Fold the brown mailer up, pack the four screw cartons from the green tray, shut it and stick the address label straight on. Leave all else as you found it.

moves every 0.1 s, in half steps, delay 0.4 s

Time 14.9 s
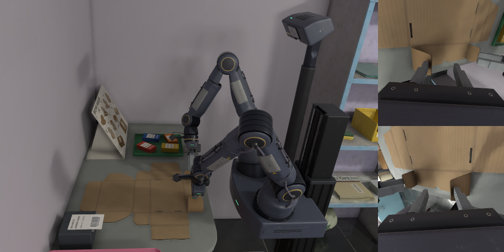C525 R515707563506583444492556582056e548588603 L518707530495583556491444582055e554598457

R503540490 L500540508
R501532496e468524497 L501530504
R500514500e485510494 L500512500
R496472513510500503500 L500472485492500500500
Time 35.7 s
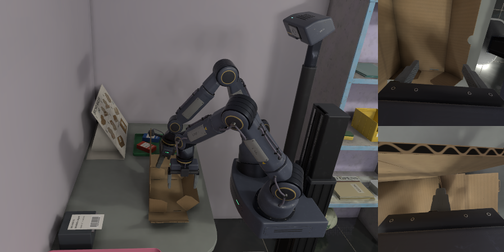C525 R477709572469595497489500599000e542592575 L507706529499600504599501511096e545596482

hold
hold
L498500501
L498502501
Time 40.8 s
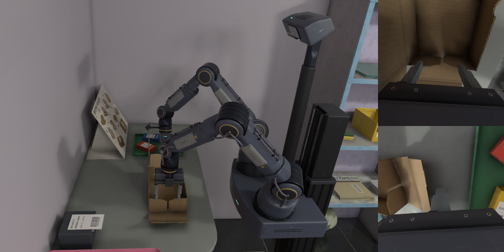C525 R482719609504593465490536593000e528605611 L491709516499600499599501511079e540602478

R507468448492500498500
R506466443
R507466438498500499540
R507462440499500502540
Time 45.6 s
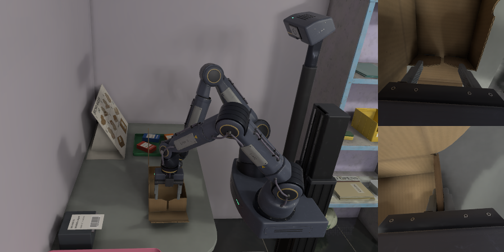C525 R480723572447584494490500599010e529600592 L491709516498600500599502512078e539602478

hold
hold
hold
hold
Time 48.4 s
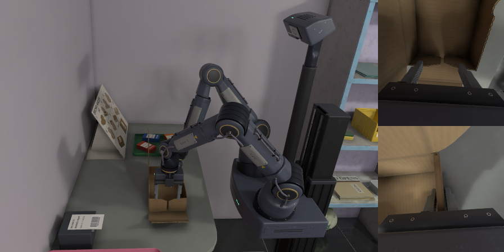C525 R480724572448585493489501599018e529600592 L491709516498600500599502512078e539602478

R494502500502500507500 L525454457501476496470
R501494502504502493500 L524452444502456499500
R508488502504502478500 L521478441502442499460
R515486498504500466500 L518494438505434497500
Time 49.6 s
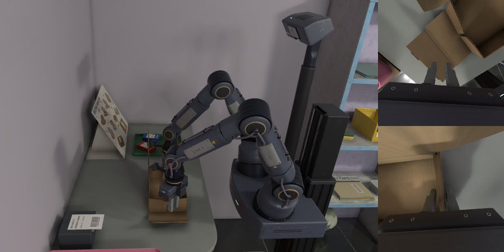C525 R485721572493600499489500599021e538600560 L497702491500600509554492584012e554593467

R500504500 L497580482528462496500
R500508500 L499588504527484499500
L500552506
hold
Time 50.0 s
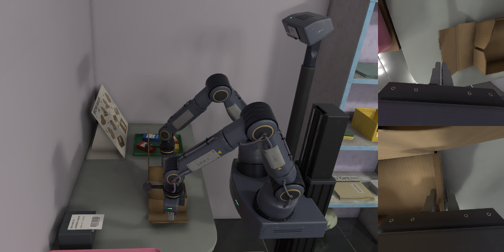C525 R486721572500600500490500599019e536603558 L497704479499598520502480598000e556594462

hold
hold
hold
hold
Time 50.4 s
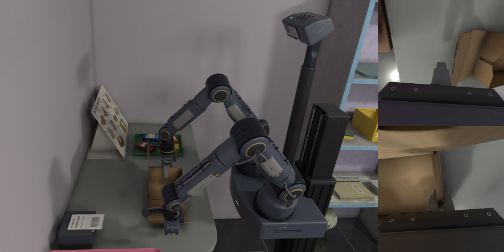C525 R486721572500600500489500599009e536603558 L496717478497594534490466593000e550603454

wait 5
Re488496526
Re484488548
Re484488556
Re485492554
Re485496554
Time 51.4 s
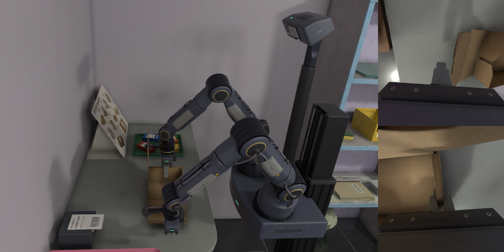C525 R486721572500600500489500599009e536603558 L496717478497594534490466594000e550603454

Re487500540 L502498501
hold
hold
L500498521504498501500
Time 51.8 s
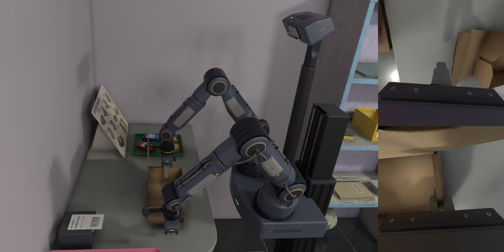C525 R486721572500600500489500599009e534600568 L496717478497594534490466594000e549603454

L497494541508498502500
L497490541508498502500
L496484534506500500500
L497476541506500500500
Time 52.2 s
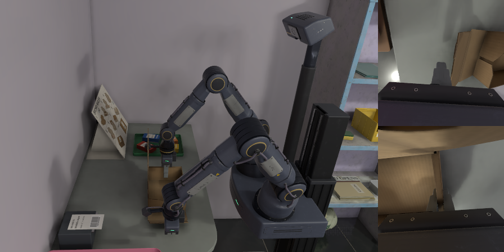C525 R486721572500600500489500599009e533599573 L496717478496594534490466593000e550603454

L496470551508500502500
L494468557506500502500
L495466561502500501540
L495466561500500500540
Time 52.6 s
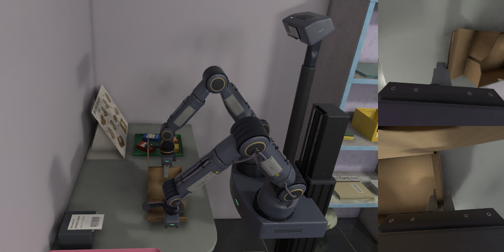C525 R486721572500600500489500599009e533599573 L495714486496592539489461591000e550602454

L496464557500500500540
L496470549502500501540
L498478543502500501540
L497488539500500500540
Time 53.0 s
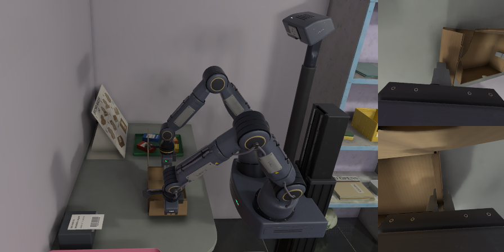C525 R486721572500600500489500599009e533599573 L494707497495591541489458590000e551599458

L498498537500502500537
L497514532
L498528529
L498536530
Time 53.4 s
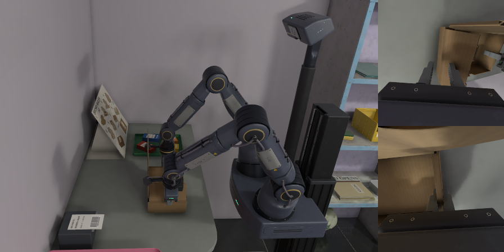C525 R486721572500600500489500599009e533599573 L493702507495591542489458590040e552597463

L496540534498498501464
L495536526488494511500
L494530513479490521500
L491528502473490528500
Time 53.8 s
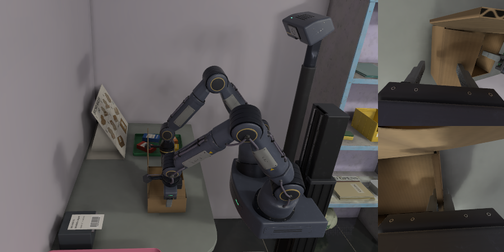C525 R486721572500600500489500599009e533599573 L492705513495591542490458590069e548598466

L488528497471490527500
L488526492471490527500
L486524490471492529489
L486518492471494529500
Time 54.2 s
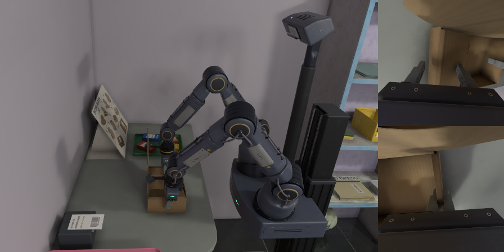C525 R486721572500600500489500599009e533599573 L491712518484593533489465593062e544598473

L486516490471494529491
L484512489473496530500
L484508489473498528500
L490504493482500520500
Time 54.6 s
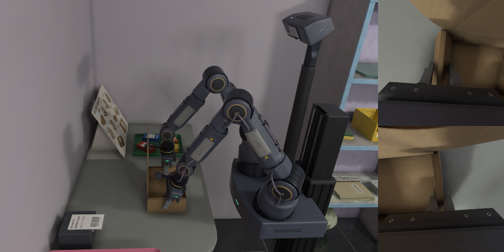C525 R486721572500600500490500599009e533599573 L488718516463592512489482598030e546595494

hold
hold
L502500499498498499487
hold
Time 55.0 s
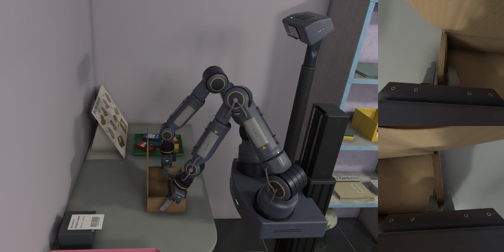C525 R486721572500600500490500599009e533599573 L485720515446584495489499599022e550600523

L502500501500500500500
hold
hold
hold
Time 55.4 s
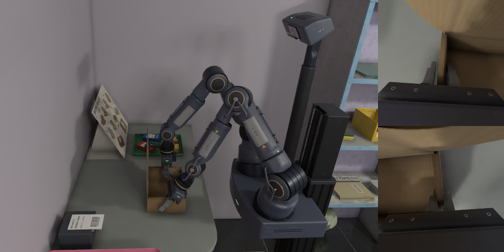C525 R486721572500600500490500599009e533599573 L484720514444583493488500599022e551602528

hold
hold
R502498501
hold
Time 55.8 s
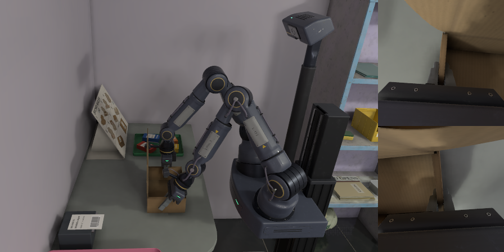C525 R486721572500600500490500599009e533599573 L484720514444583494488500599009e552602528

hold
hold
R502498499500500500517 L502508499
L502518499
L502526499
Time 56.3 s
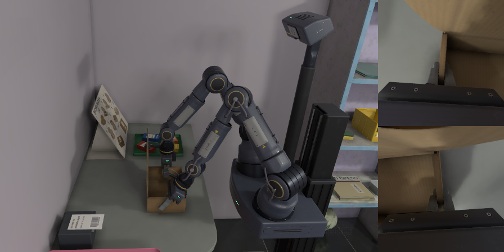C525 R486721572500600500490500599009e533599573 L484720514444583494489500599009e552602528

L502530499
L502530499
L501532498
L501532498
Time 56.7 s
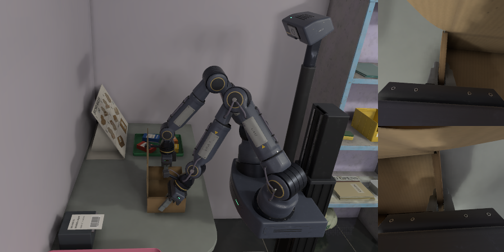C525 R486721573500600500490500599012e533599573 L484722514444583494489500599009e551603528

L499532498
hold
hold
hold
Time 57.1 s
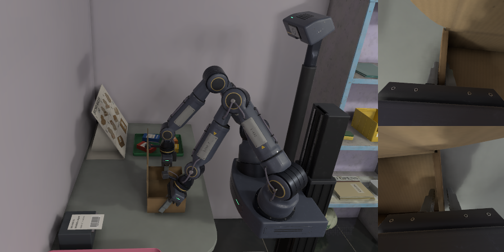C525 R486721572500600500490500599026e533599573 L485723514446584494489500599010e549603528

R488454499498500520508 L497518497500500508520
R479410502497500539516 L497508497
R482394520496506543500 L496496499
R487410546496516536520 L498480499498500508500
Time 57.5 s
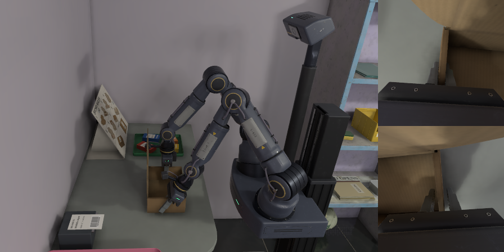C525 R486721572500600500490500599026e533599573 L485723515447585494489500599010e549603527

R495452582496532520500 L507442498499500496500
R505492607499544504505 L518406497501500482504
R509510621499548496500 L522390488503500474500
R511512624497550495504 L526392476504500472483
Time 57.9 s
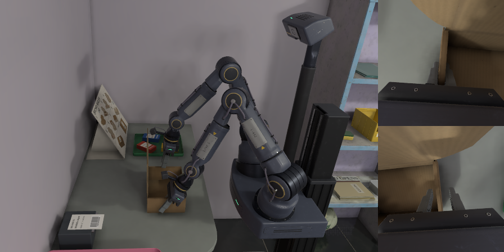C525 R482704575476597498493500600042e546589578 L485723514447585494489500599015e549603526

R510512626497550495500 L531404451503500476500
R510512619497548495504 L534420424501500482485
R511512622497548495500 L536428410502498486500
R513514624497550495504e460524524 L535434412502498486500
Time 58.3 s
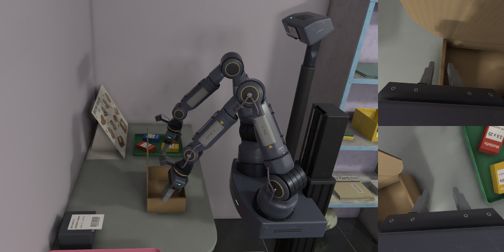C525 R483702598473596504523502597055e550586585 L488704513459591495489500599022e559591515

R511512622499548496500 L525458447501500490500
R510512619499548496505 L510484480
R511514622497548495500
R511514622497550495504 L501500498
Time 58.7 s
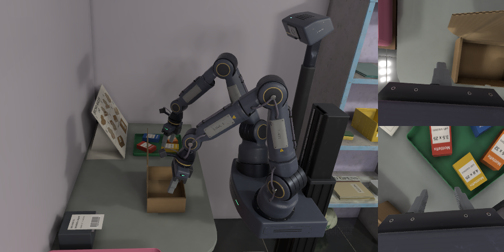C525 R485705624479597511557503582063e544589593 L495687498471596497488499599000e571582495

R510512619499548496500
R511510613499546498500
R509506571499528498500
R504500522500510500500
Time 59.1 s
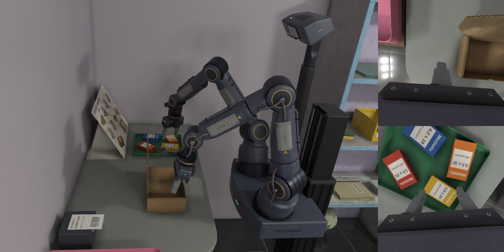C525 R486708650488598515582502557072e535596599 L497684493474597497488500599000e575581489

hold
hold
hold
hold
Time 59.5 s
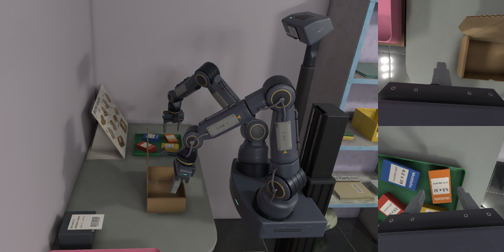C525 R488710669494599516594500534072e527605608 L497684493474597497488500599000e575581489

hold
L503498497
hold
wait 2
R501538498500498500500
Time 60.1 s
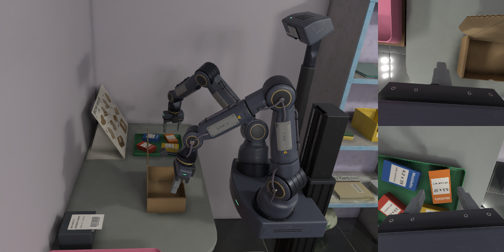C525 R488710669494599516594500534072e527605608 L497684493474597497488500599000e575581489

R501574498500496500500
R502572499
R502542501500500500468
R502516499
hold
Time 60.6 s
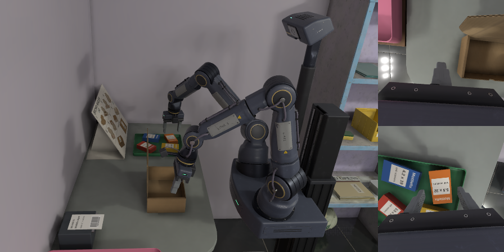C525 R487712669494598516594500534072e526606608 L497684493474597497488500599000e575581489

R501498498
hold
hold
hold
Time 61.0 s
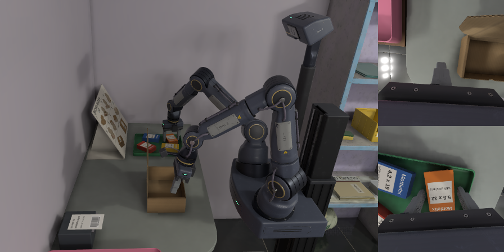C525 R487723669494599516594500535064e522612611 L497684493474597497488500599000e575581489

hold
R502492499
R502466499
R503434497500498500500
R501410484499488502500e537448471
R502404463500476500500
